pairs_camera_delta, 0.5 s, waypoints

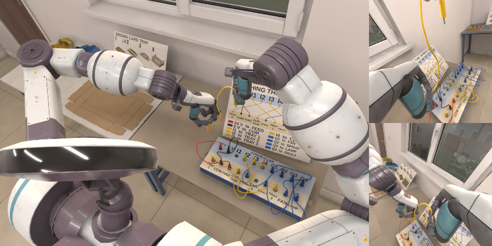R 160 -82 767, -10 60 79, 5 -79 61, 0, tips 24 46 134, 28 65 136, 9 56 79. L 91 1 978, 24 75 62, -88 43 -18, 0, tips 24 -48 134, 28 -66 136, 9 -54 86. Base. Camera 1084, -14 -61 -78

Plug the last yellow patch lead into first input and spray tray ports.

R: thumb thumb_x=+0 thumb_y=+5 thumb_z=-3 index index_x=+1 index_y=-6 index_z=-4 middle middle_x=+0 middle_y=+0 middle_z=+0 | L: position x=+0 y=+0 z=+0 grip=+20 thumb thumb_x=+0 thumb_y=+18 thumb_z=-1 index index_x=-2 index_y=-19 index_z=+0 middle middle_x=+0 middle_y=+0 middle_z=+7 | base forward=+0 left=+0 turn_left=+0.0
